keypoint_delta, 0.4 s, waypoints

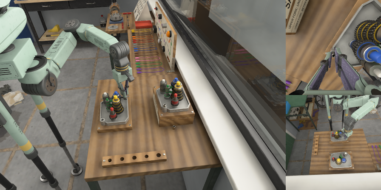R -117 629 770, 0 100 0, -78 0 -62, 9. Base. Camera 708, -2 65 76, 100 3 0

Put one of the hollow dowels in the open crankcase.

R500500500512500509488500491 B500500500
